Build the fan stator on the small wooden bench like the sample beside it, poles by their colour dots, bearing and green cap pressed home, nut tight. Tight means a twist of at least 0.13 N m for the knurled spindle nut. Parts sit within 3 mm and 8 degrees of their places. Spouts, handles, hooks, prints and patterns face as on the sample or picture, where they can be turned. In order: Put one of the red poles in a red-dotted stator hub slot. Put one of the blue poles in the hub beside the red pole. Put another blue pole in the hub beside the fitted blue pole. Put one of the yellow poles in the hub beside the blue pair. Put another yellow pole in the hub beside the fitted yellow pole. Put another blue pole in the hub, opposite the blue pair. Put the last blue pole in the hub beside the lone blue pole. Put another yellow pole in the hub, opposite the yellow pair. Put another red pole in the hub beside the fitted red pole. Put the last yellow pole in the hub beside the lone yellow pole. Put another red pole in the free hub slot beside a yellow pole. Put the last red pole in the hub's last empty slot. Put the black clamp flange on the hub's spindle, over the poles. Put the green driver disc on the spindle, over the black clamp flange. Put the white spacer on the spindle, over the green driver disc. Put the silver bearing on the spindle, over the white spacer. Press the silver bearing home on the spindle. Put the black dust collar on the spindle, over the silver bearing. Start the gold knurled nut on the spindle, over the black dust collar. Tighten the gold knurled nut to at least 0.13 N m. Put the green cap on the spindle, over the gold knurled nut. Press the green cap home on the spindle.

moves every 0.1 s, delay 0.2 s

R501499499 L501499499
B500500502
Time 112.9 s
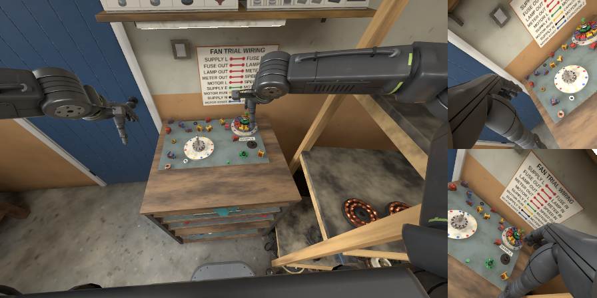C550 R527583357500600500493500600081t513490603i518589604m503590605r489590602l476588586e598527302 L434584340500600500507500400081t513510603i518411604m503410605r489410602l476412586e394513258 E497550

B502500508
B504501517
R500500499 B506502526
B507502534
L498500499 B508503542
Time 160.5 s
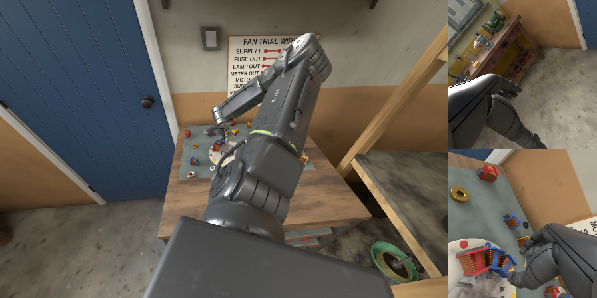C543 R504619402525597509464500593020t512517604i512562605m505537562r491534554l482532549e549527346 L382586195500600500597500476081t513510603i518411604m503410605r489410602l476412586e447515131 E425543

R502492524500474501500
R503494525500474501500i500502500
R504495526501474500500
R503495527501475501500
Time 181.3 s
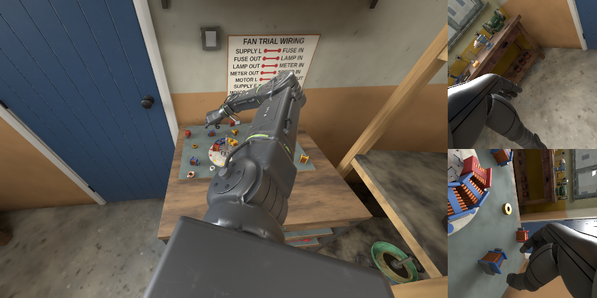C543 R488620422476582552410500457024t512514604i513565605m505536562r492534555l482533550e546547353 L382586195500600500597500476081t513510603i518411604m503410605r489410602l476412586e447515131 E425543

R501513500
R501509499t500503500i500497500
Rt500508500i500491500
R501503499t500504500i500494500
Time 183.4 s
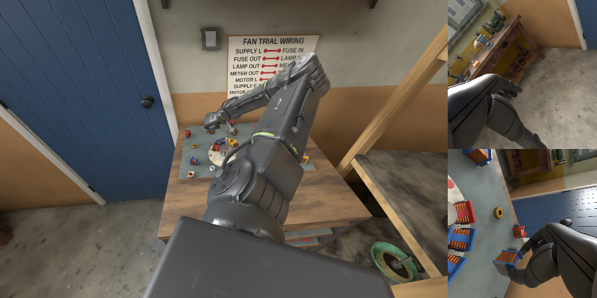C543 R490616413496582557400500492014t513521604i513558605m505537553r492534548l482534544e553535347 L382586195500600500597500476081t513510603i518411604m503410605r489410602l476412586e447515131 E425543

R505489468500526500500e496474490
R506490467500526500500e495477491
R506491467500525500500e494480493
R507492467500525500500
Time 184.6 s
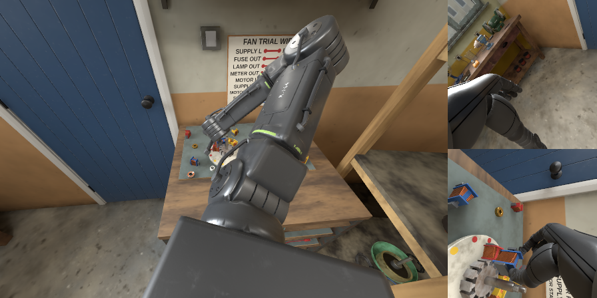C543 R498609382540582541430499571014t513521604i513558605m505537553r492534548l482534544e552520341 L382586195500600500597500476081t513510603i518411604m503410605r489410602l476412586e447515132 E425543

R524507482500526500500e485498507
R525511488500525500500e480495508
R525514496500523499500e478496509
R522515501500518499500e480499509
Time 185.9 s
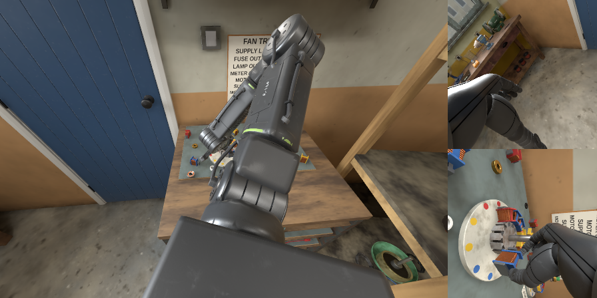C543 R512616375555582517471500596014t513521604i513558605m505537553r492534548l482534544e542520346 L382586195500600500597500476081t513510603i518411604m503410605r489410602l476412586e447515131 E425543

R498503499500502500500e491501505
R499504500e489500505
R500504500e490500504
R500505501e491500503
R501505500e491500503
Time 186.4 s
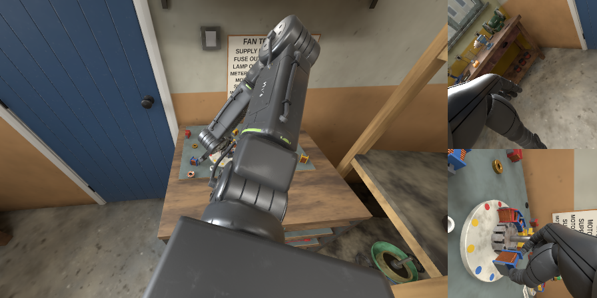C543 R512617375555582516472500596014t513521604i513558605m505537553r492534548l482534544e540520347 L382586195500600500597500476081t513510603i518411604m503410605r489410602l476412586e447515132 E425543

R501505500e490500503
R501506499e491501504
R500506499
R501507499
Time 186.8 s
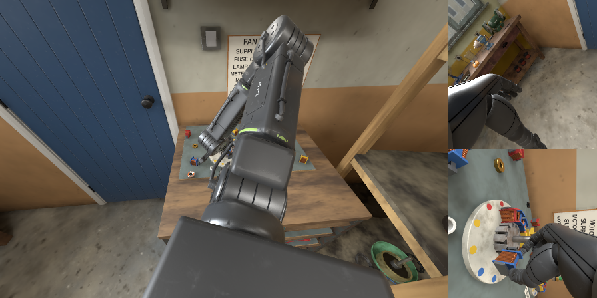C543 R512619375555582516472500596014t513521604i513558605m505537553r492534548l482534544e537520348 L382586195500600500597500476081t513510603i518411604m503410605r489410602l476412586e447515131 E425543

R501506499
R501506499
R501506499
R501506499t499504499i500496499
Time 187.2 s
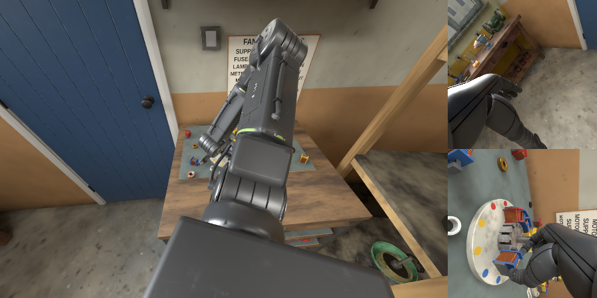C543 R512622375555582516472500596014t513521604i513558605m505537553r492534548l482534544e535521349 L382586195500600500597500476081t513510603i518411604m503410605r489410602l476412586e447515131 E425543

R501504499t500499500i500499500
R501502499i500501500
Rt500499500i500502500
Rt500498500i500502500
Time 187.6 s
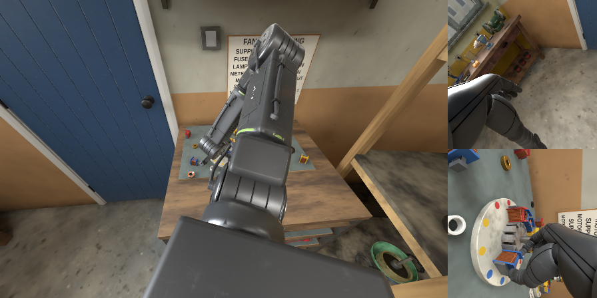C543 R512624375555582516472500596015t513520604i513558605m505537553r492534548l482534544e535523350 L382586195500600500597500476081t513510603i518411604m503410605r489410602l476412586e447515131 E425543

hold
Ri500501500
Rt500498500m500500501r500500501l500500501
R500498499m500499505r500500503l500499502
R500493499i500501500m500500505l500499504e496491497
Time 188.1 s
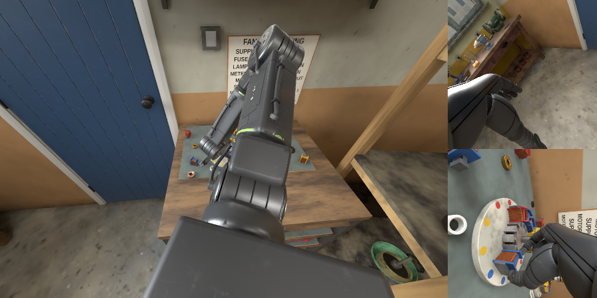C543 R512624375555582516472500596019t513518604i513561605m505537553r492534548l482534544e535524350 L382586195500600500597500476081t513510603i518411604m503410605r489410602l476412586e447515132 E425543

R498486497500499501500m500500505r500500505e492482493
R492480495499493503500m500500505e494474487
R484477492498486505500t500497500i500503500r500500504l500500501
R476480491497481507500l500500501
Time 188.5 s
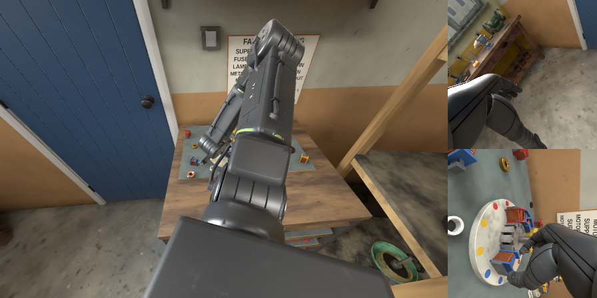C543 R511622375555582516472500596020t513517604i513562605m505537559r492534553l482533548e534521349 L382586195500600500597500476081t513510603i518411604m503410605r489410602l476412586e447515131 E425543

R471484491497478508500m500500501l500500502
R468489493496477508500
R466492494495477508500
R466494496494477508500
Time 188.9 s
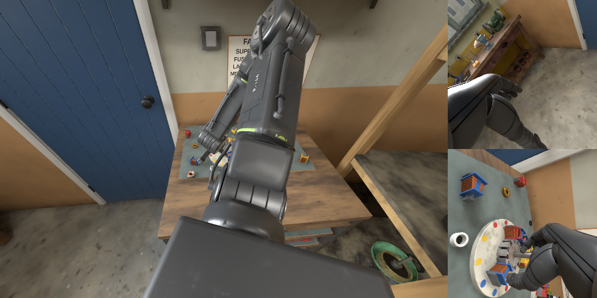C543 R503615373545586524453500588024t513514604i513565605m505537562r492534555l482533549e534513345 L382586195500600500597500476081t513510603i518411604m503410605r489410602l476412586e447515132 E425543

R465495496494477508500
R465497497494477508500
R465498497493477507500
R464500498493477507500e500503503
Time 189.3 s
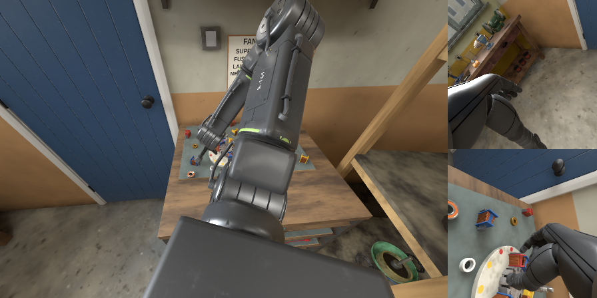C543 R491614371531591528432501573024t513514604i513565605m505537562r492534556l482533550e537511342 L382586195500600500597500476081t513510603i518411604m503410605r489410602l476412586e447515132 E425543

R465502499493477506500
R468506500493479506500
R473510500493482505500
R482513500
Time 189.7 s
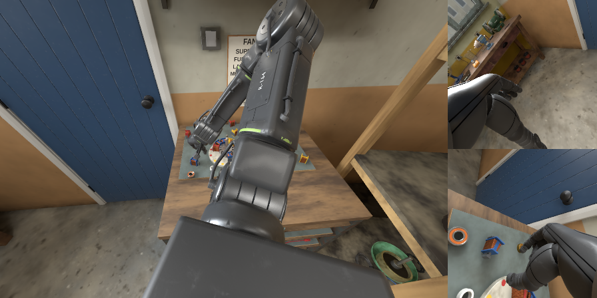C543 R479614370517595527415500553024t513514604i513565605m505537562r492534556l482533550e537512343 L382586195500600500597500476081t513510603i518411604m503410605r489410602l476412586e447515132 E425543

R490513499498494502500
R497509499
hold
hold
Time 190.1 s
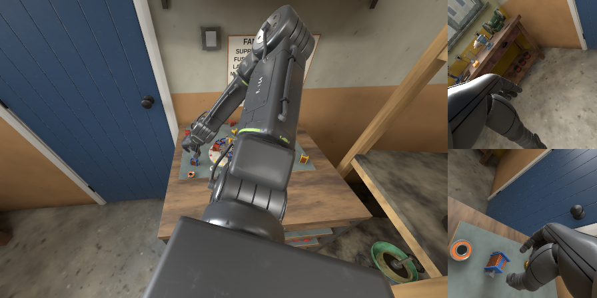C543 R473618370511597524409500542024t513514604i513565605m505537562r492534556l482533550e536517346 L382586195500600500597500476081t513510603i518411604m503410605r489410602l476412586e447515131 E425543

R501500499500500500500
hold
hold
R500507499500499500500
R500514498
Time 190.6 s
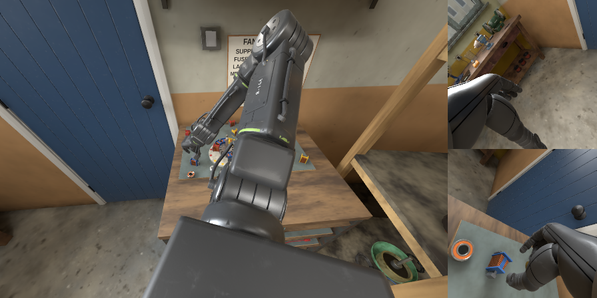C543 R473619370511597524409500542024t513514604i513565605m505537562r492534556l482533550e536518347 L382586195500600500597500476081t513510603i518411604m503410605r489410602l476412586e447515132 E425543

R500519498500498500500
R501518498
R501514499
R501509499t500503500i500498500
